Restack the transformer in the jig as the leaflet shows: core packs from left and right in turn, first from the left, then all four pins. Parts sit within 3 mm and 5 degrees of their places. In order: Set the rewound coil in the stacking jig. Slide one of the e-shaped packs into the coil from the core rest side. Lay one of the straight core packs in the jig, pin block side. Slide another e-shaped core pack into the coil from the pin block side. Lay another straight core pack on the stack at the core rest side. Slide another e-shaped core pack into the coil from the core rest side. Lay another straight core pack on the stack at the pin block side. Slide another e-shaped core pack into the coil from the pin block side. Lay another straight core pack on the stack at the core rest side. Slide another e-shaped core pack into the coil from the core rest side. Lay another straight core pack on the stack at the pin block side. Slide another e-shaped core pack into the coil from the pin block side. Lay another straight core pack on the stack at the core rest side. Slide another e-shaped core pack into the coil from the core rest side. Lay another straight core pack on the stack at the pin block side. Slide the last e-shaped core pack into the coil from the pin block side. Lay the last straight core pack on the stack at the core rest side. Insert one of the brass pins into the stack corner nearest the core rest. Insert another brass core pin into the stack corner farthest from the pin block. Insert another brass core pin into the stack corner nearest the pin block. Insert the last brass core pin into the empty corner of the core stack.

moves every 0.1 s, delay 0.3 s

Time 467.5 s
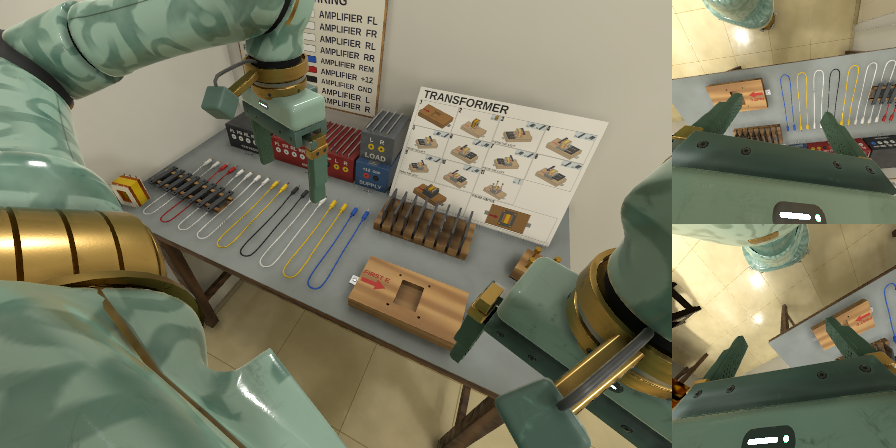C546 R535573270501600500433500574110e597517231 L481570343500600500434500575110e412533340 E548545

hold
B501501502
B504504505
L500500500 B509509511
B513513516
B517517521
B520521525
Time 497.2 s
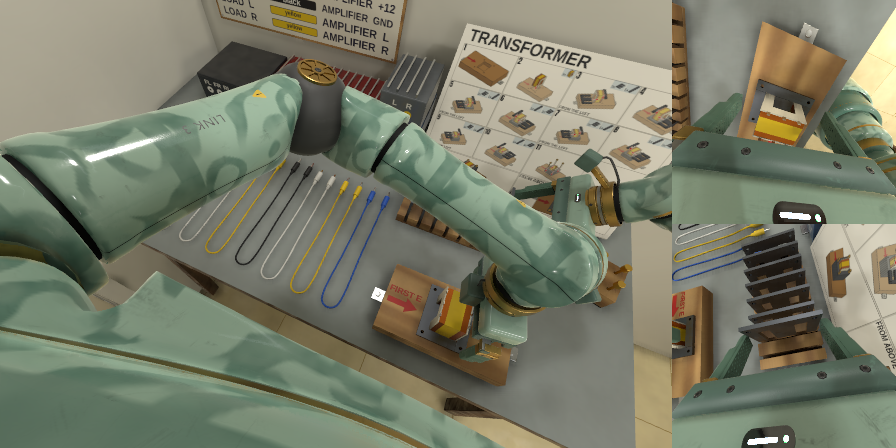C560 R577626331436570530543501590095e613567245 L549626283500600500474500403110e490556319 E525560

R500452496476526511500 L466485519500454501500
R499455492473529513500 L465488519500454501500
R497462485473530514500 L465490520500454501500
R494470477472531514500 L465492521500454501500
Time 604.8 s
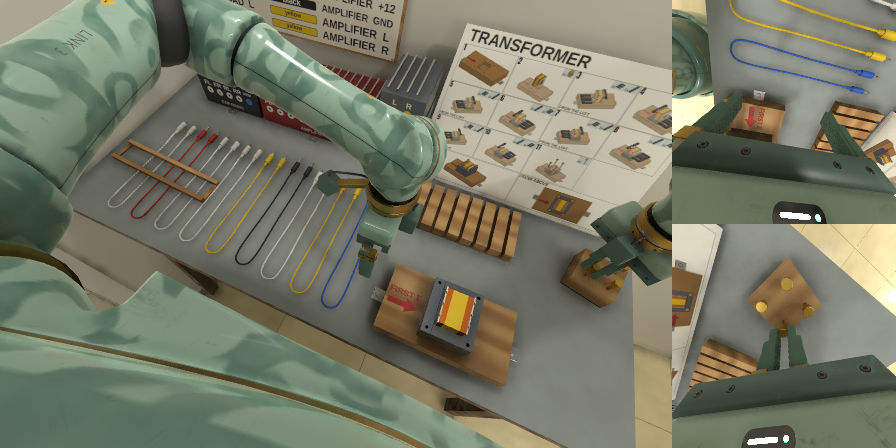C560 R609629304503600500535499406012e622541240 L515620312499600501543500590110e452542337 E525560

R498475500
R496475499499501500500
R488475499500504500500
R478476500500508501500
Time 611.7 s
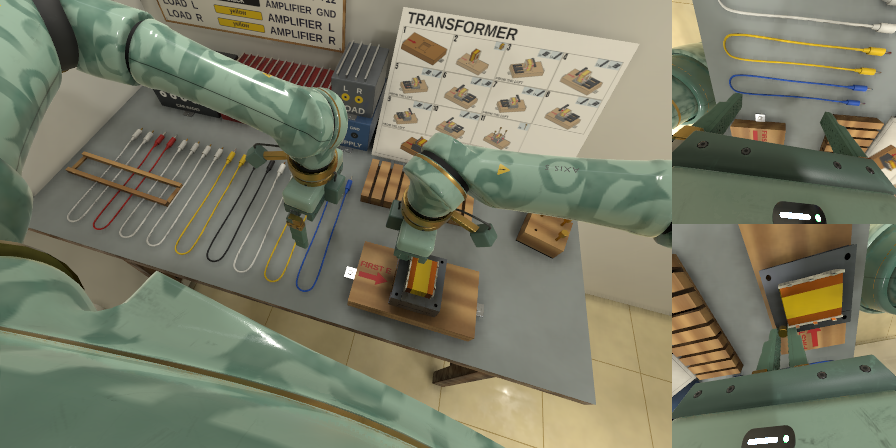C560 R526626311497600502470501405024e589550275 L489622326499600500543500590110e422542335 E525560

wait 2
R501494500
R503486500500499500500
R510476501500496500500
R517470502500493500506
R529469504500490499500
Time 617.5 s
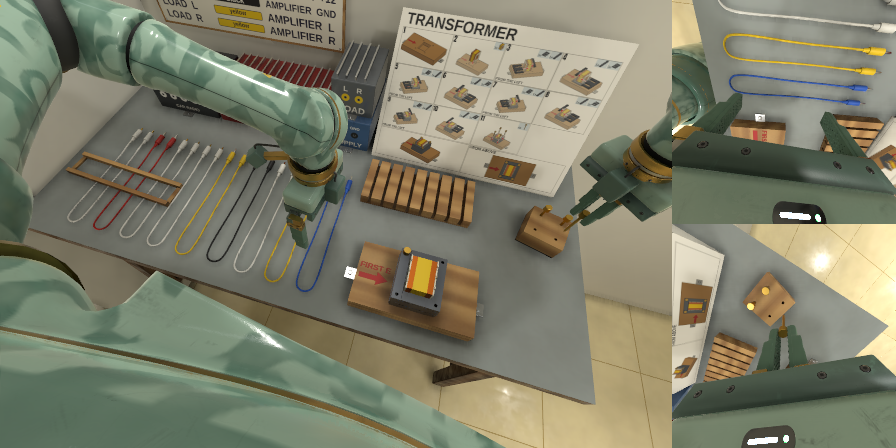C560 R598610321501600501539501408012e616535253 L489622326499600500543500590110e422542335 E525560

R451483481500523500500
R449487480499523501500
R449490480499522501500
R448493480499520501500
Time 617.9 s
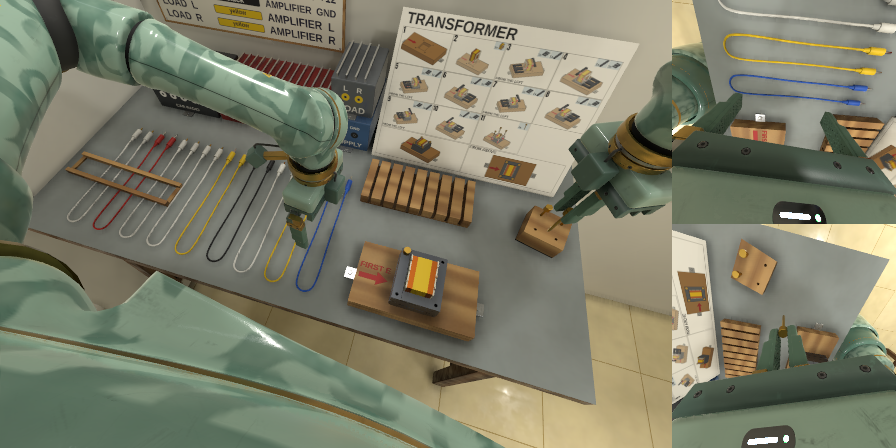C560 R580599313501600502509502400012e616527251 L489622326499600500543500590110e422542335 E525560

R448495480499517501500
R448498480500511501500
R449502480500505500500
R450507480500502500500
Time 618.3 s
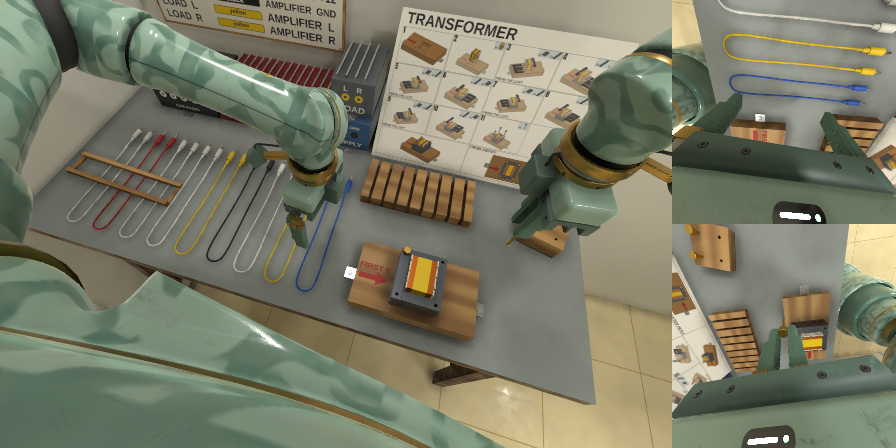C560 R558595305500600501478501402012e613526255 L489622326499600500543500590110e422542335 E525560

R452513482
R460522484
R470528487
R482527492
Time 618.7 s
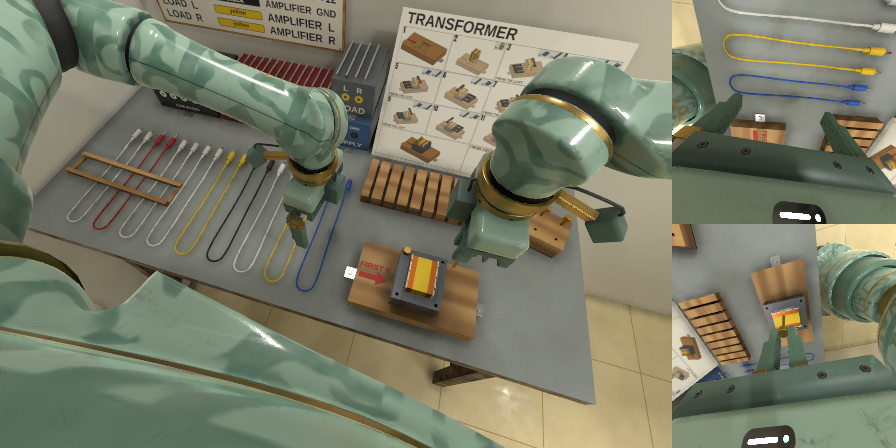C560 R533598295501600502470502405012e601530269 L489622326499600500543500590110e422542335 E525560

R491522496
R497514498
R499506499
R500502500
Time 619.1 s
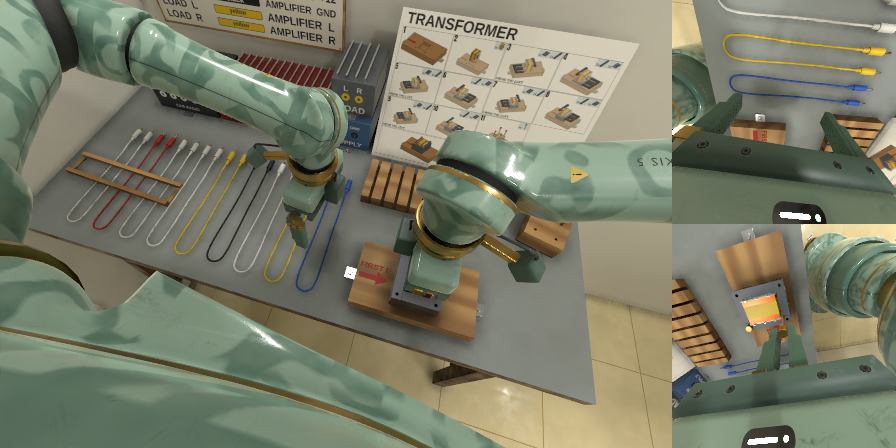C560 R525608292500600502470501405012e594537273 L489622326499600500543500590110e422542335 E525560

hold
hold
hold
hold
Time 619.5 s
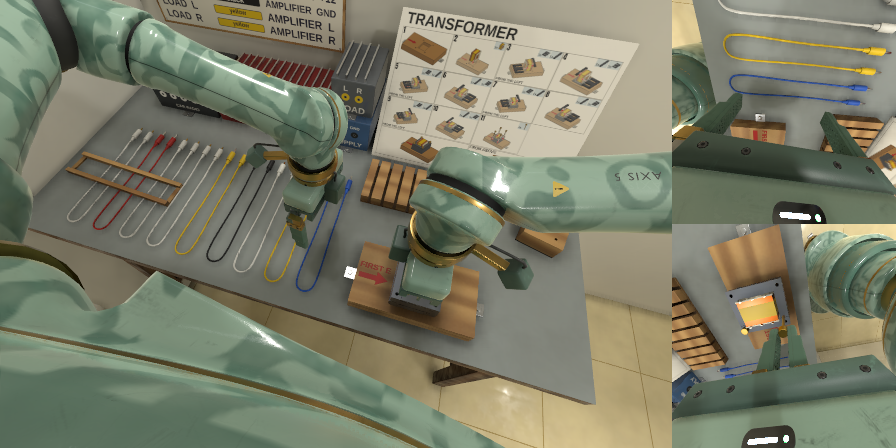C560 R524611291500600502470502405012e594539274 L489622326499600500543500590110e422542335 E525560

R498500500
R495500501500500501500
R492501502
R492502502500500501500
R494503501501500501500
R497503500
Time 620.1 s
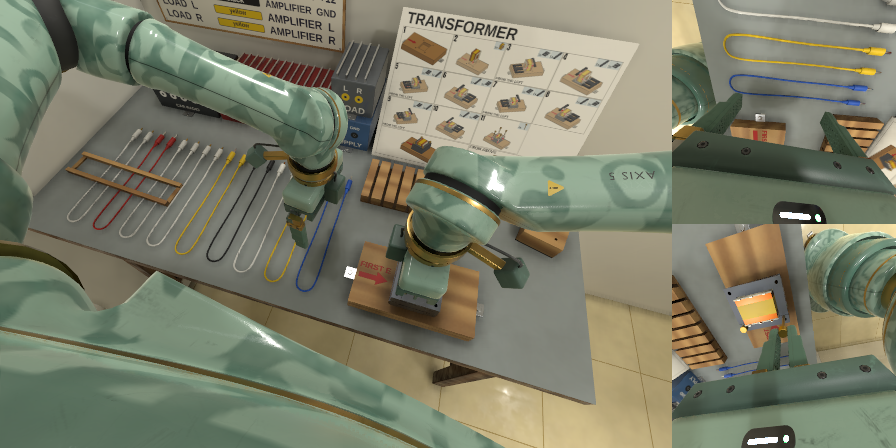C560 R523611292499600502470501404012e593540274 L489622326499600500543500590110e422542335 E525560

R499506500
R499509500
R500513500e498505501
R500515500
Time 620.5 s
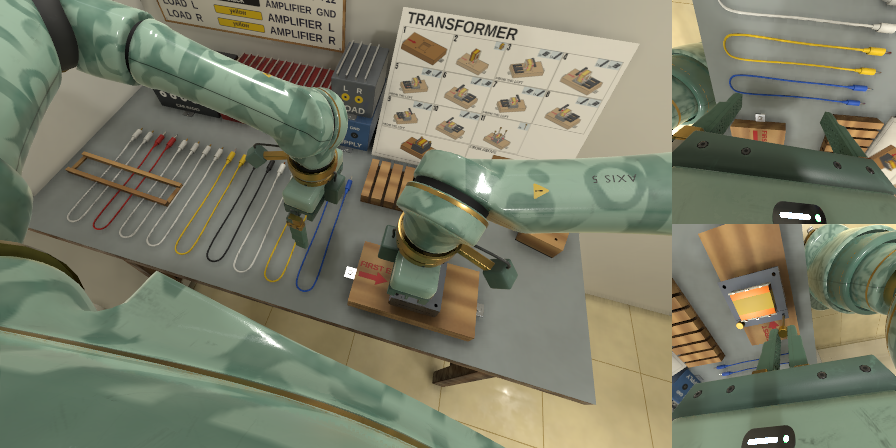C560 R520614293498600502470502404012e591542275 L489622326499600500543500590110e422542335 E525560

R500517499
R500517499
R500516499
R500513500
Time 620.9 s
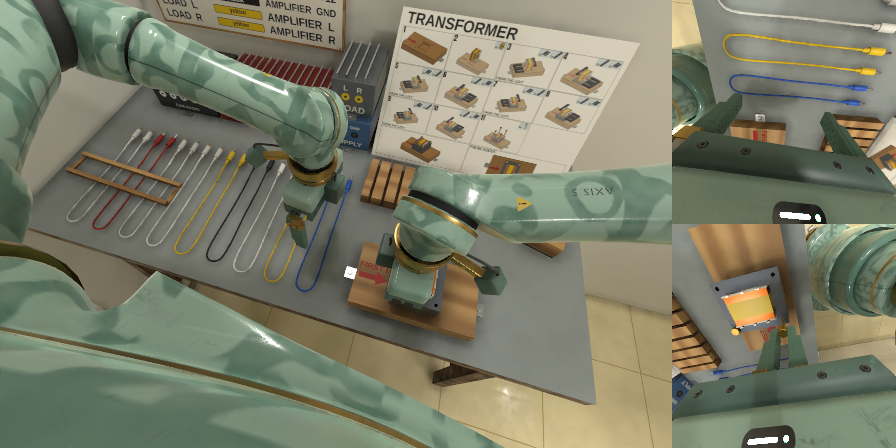C560 R520620293498600502470502405012e590545275 L489621326499600500543500590110e422542335 E525560

R500509500
R500504499
R500501499
hold
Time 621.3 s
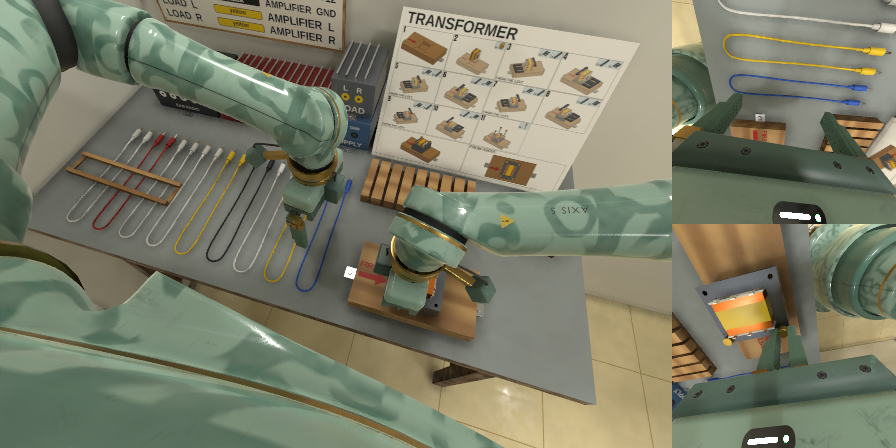C560 R520626293498600502470502405012e590548275 L489621326499600500543500590110e422542335 E525560

R500500500
hold
hold
R500499499500500500512
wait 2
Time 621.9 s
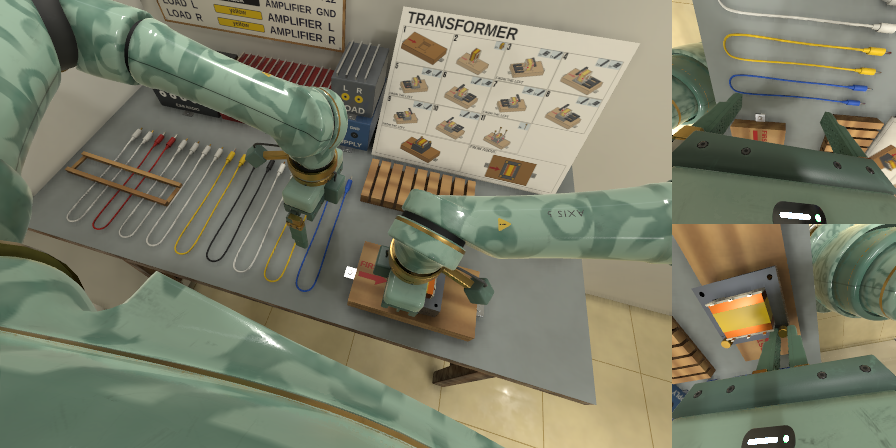C560 R520626293498600502470502405012e590549275 L489621326499600500543500590110e422542335 E525560

R500500500
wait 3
R500496500
R500492500
R500490499
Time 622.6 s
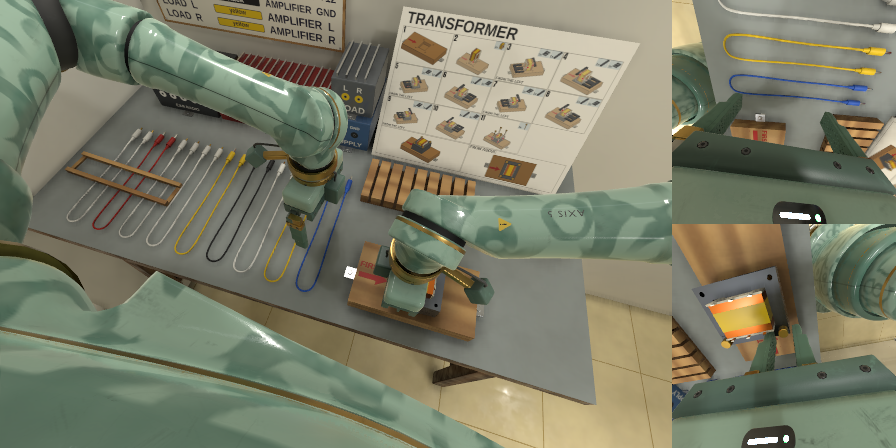C560 R520626292498600502470502405024e590549275 L489621326499600500543500590110e422542335 E525560

R500491499
hold
R500498500
R500499500500500500476
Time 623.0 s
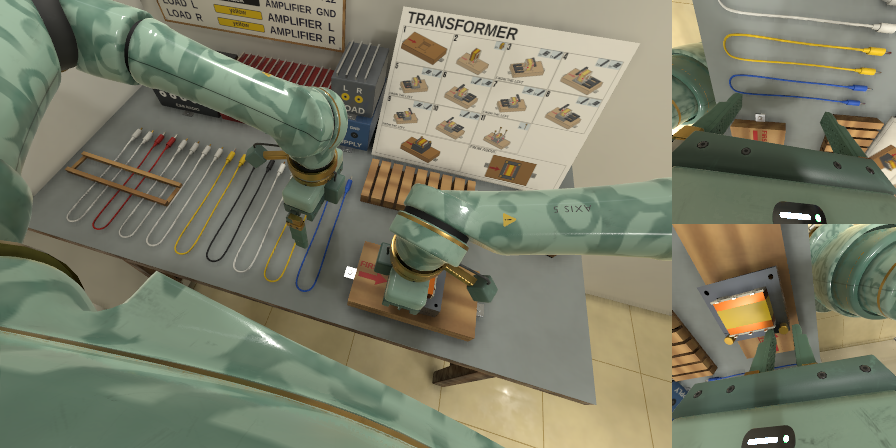C560 R520623292498600502470502405024e590547275 L489621326499600500543500590110e422542335 E525560

hold
hold
hold
hold
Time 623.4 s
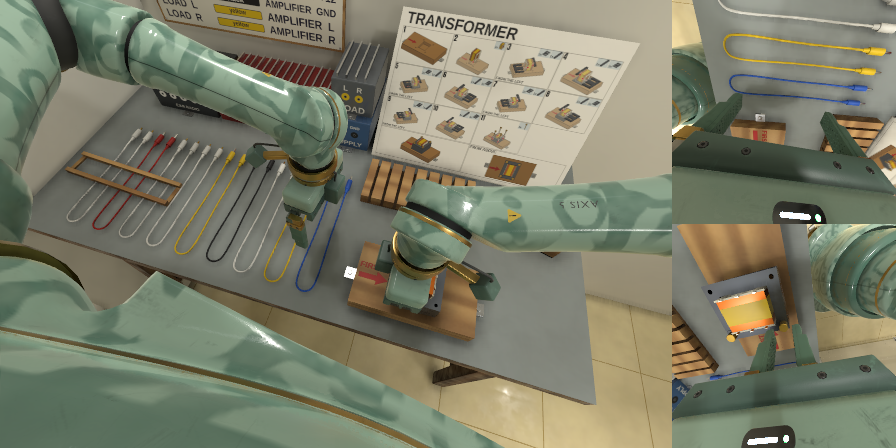C560 R520622292498600502470502405010e590547275 L489621326499600500543500590110e422542335 E525560

hold
R500501499
R500503499
R500505500
R499505500
R499504499
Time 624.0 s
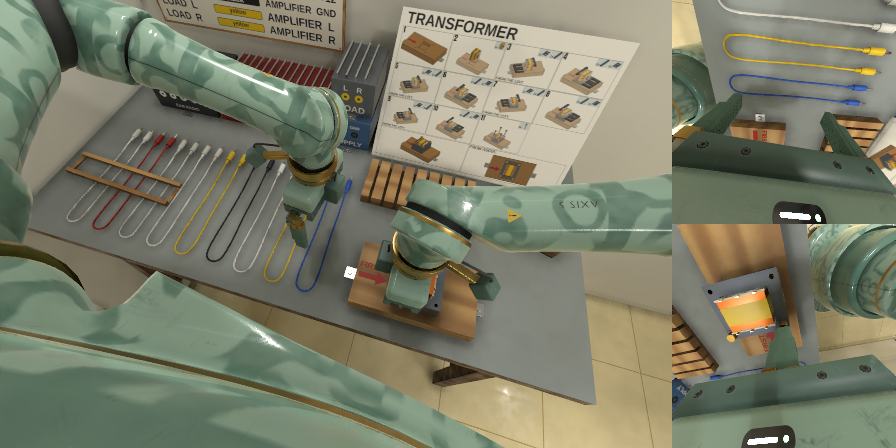C560 R520623292498600502470502405000e590547275 L489621326499600500543500590110e422542335 E525560

R499504499
hold
hold
hold
R500499500
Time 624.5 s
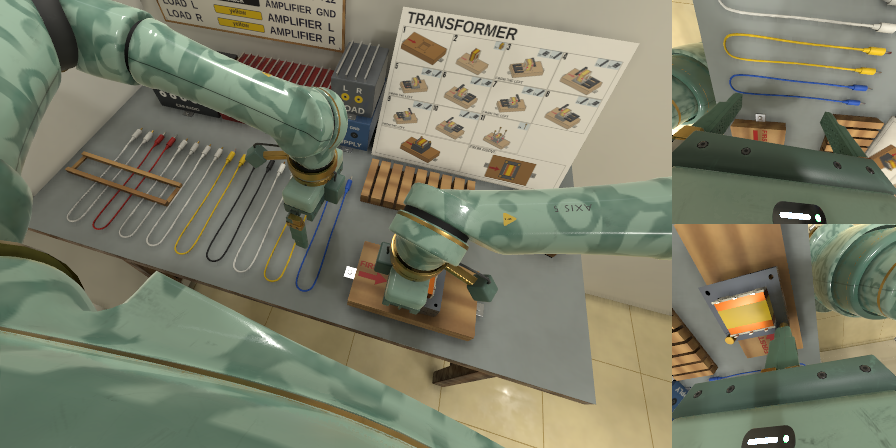C560 R520624293498600502470502405000e590548275 L489621326499600500543500590110e422542335 E525560

R502492501
R509481505500502501500
R517474509500505501530
R528475514499508500500
R537480519499511500500 L500500500
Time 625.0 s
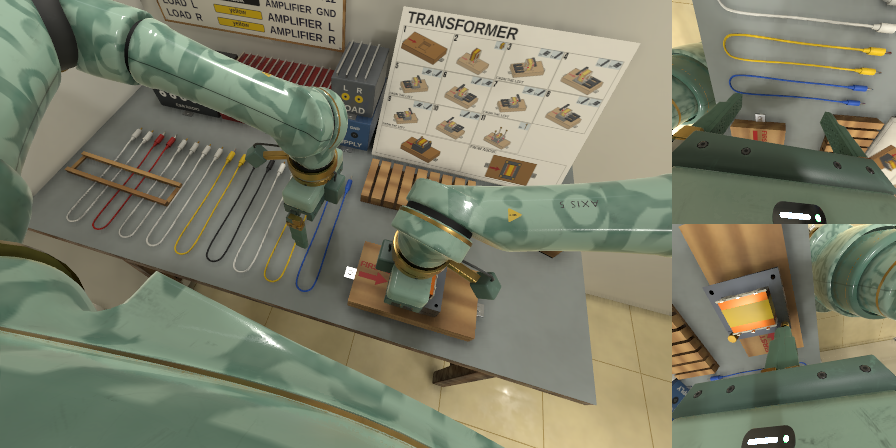C560 R521621293498600502470501405000e590547275 L489621326499600500543500590110e422542335 E525560

R542486522500513500500e523486483
R545491523500513499500
R546494524499513499500
R546497524499513500500
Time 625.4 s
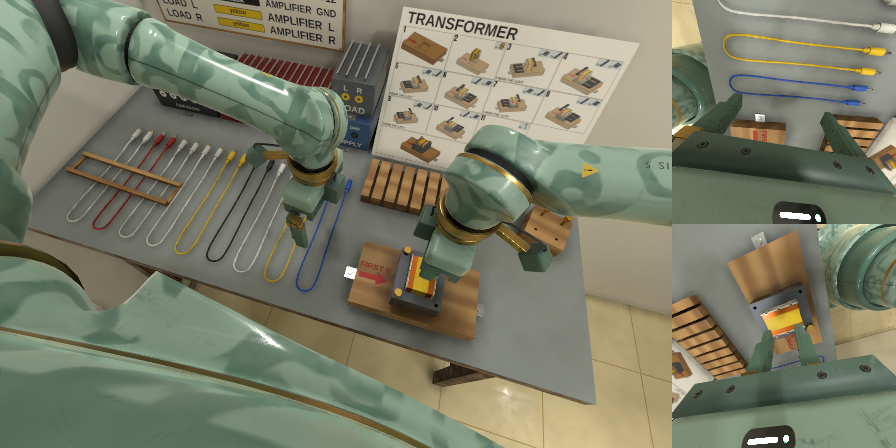C560 R535612300498600502457501410030e599541270 L489621326499600500543500590110e422542335 E525560

R546499523500513500500
R547500523500513499500
R546502524500513499500
R546504524500513499500
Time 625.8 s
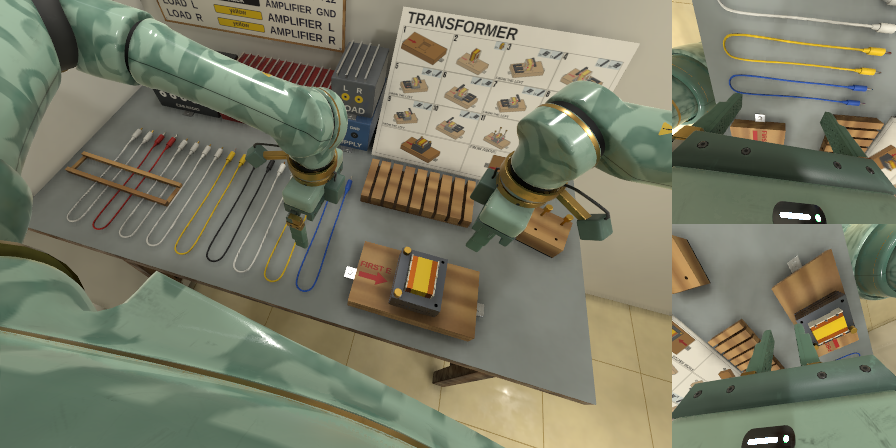C560 R555610311498600501440500420030e607537262 L489622326499600500543500590110e422542335 E525560

R546505523500513499500
R545506523500513499500
R544509523500513499500
R542513523501512499500
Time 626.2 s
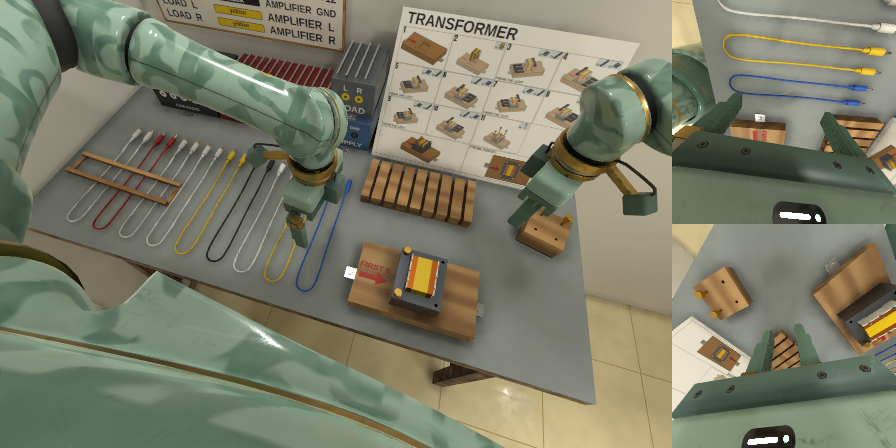C560 R575611322499600500426499433030e611538259 L489622326499600500543500590110e422542335 E525560

R537518520501510499500
R529521515500508499500
R517521509
R507518505501501499500
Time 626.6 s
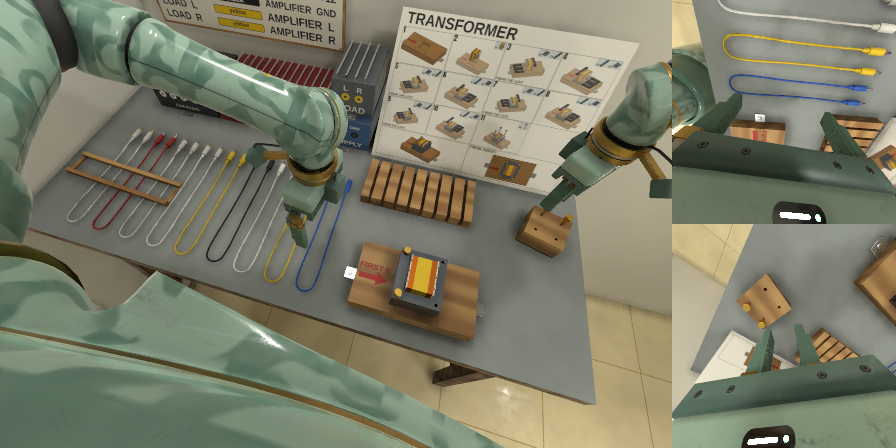C560 R596617332499600500414499450030e607543262 L489622326499600500543500590110e422542335 E525560

R502511502
R500505501
hold
hold
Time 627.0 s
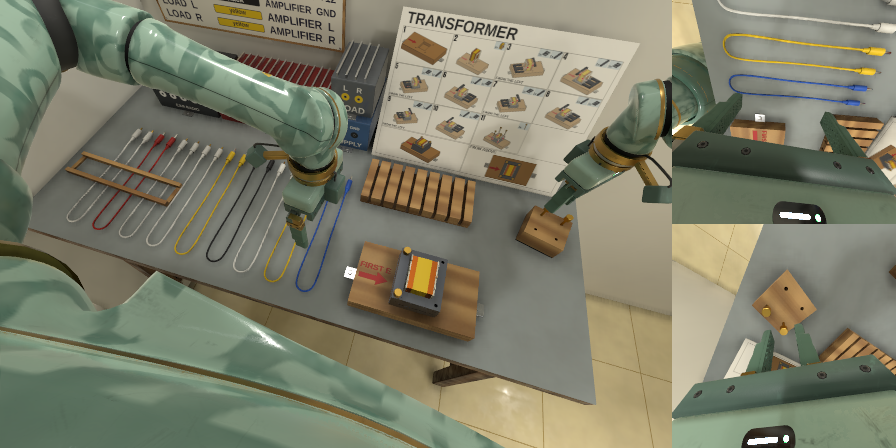C560 R601624335499600500412500453030e604549265 L489622326499600500543500590110e422542335 E525560

hold
hold
hold
R500503500
R500506500
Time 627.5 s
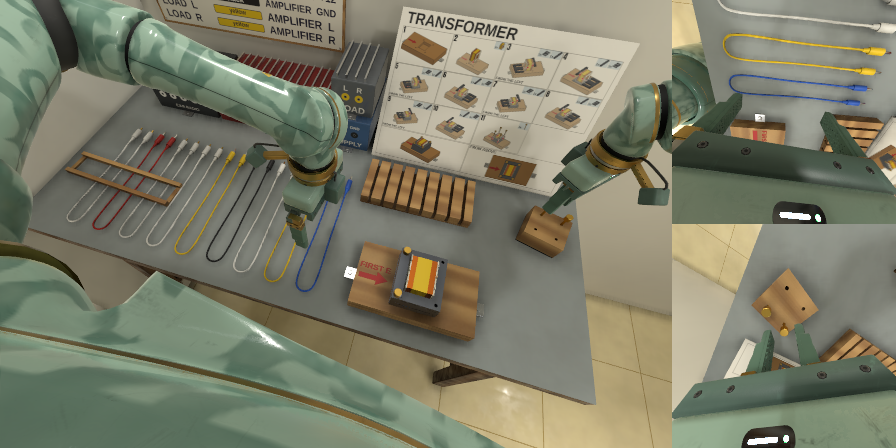C560 R601625335500600501412500453030e603549265 L489622326499600500543500590110e422542335 E525560

R499509500
R499510501500500499500
R500508500
R500504500
R500501500
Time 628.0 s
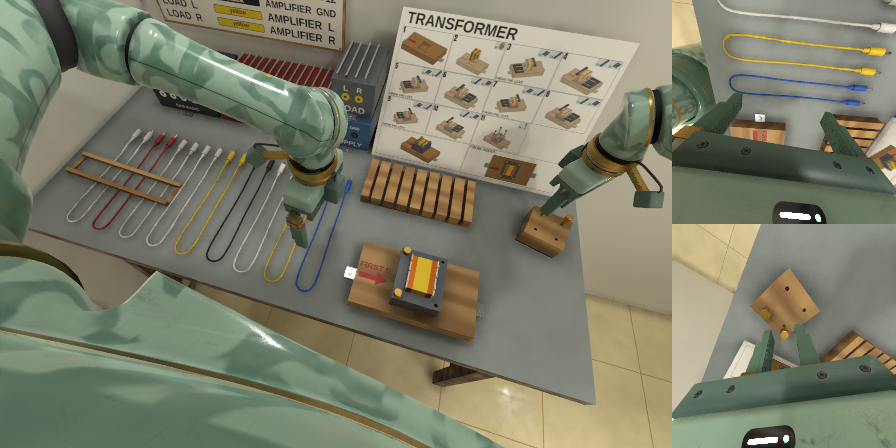C560 R601628336500600501412500453030e602551265 L489622326499600500543500590110e422542335 E525560

hold
R499499499500500500477
hold
hold
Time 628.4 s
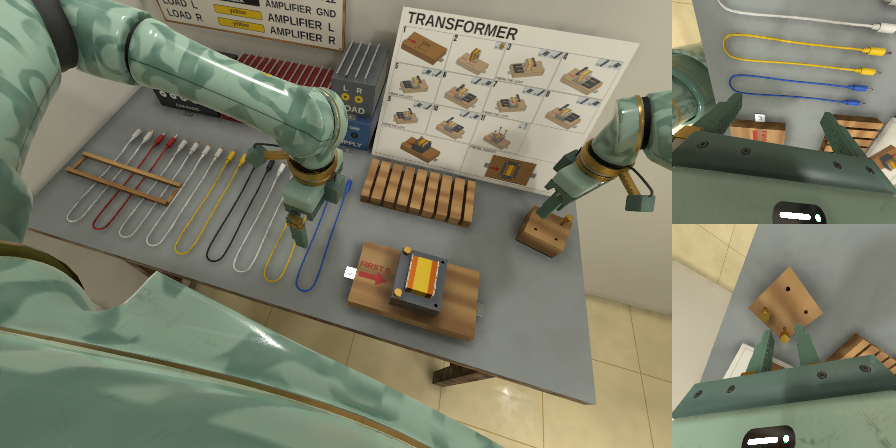C560 R601630336500600500412501453030e601552266 L489622326499600500543500590110e422542335 E525560

hold
R500500500
hold
hold
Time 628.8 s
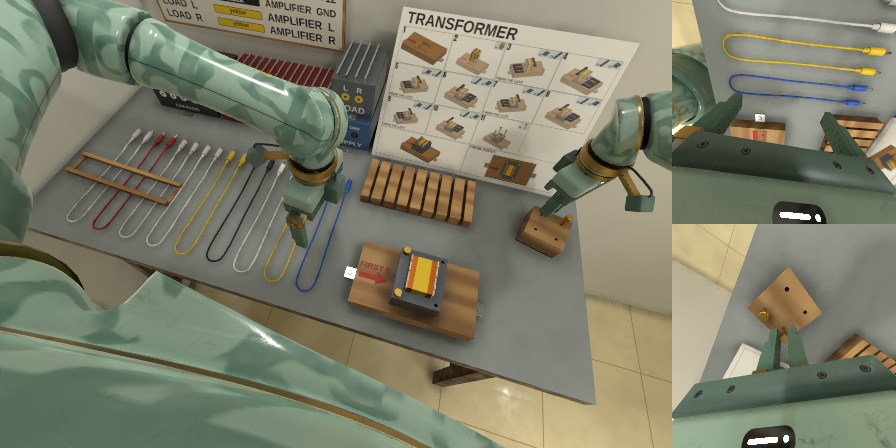C560 R601630336500600500412501453012e601552266 L489622326499600500543500590110e422542335 E525560

R500496500
R500491499
R500484499
R499477499
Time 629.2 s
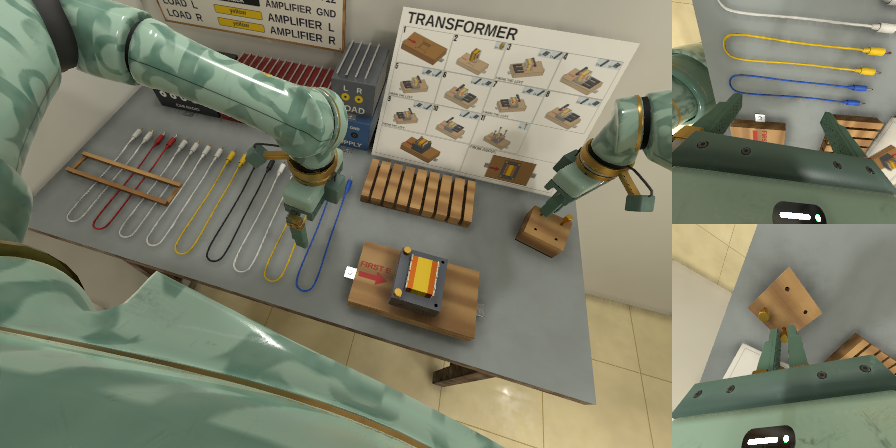C560 R601630336500600500412501453011e601552266 L489622326499600500543500590110e422542335 E525560

R497470498
R492466496500498501500
R483466492500494501500
R472469487500490500500
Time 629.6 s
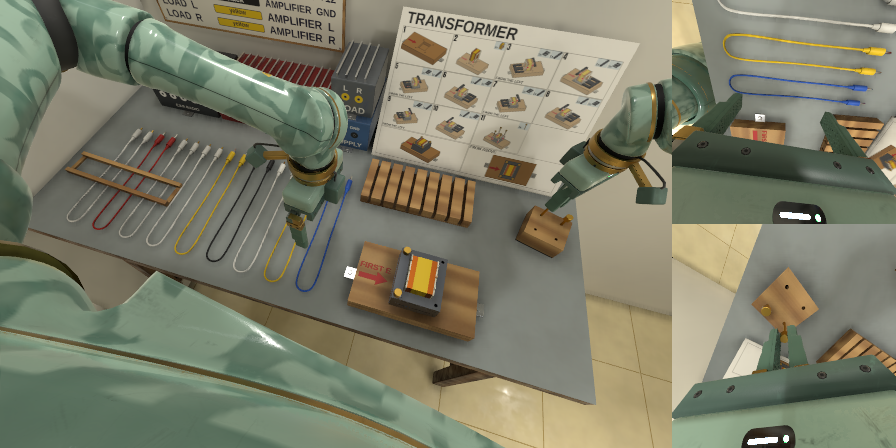C560 R601624336501600501412501453012e603548265 L489622326499600500543500590110e422542335 E525560

R462475482499486500500
R454482479499482501500
R451487478500481501500
R450490478500482500500e499488500
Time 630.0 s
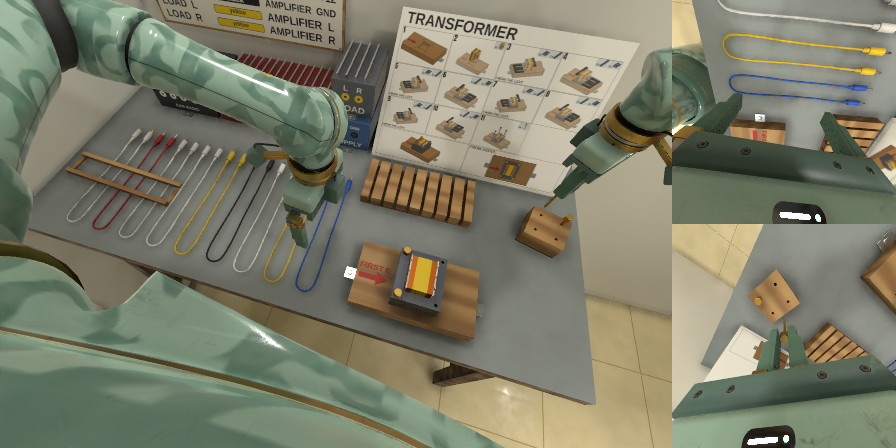C560 R592608331501600501418501443012e609537261 L489622326499600500543500590110e422542335 E525560

R449493477499481500500
R449495477499481501500
R449498477500481501500
R450502478500482500500
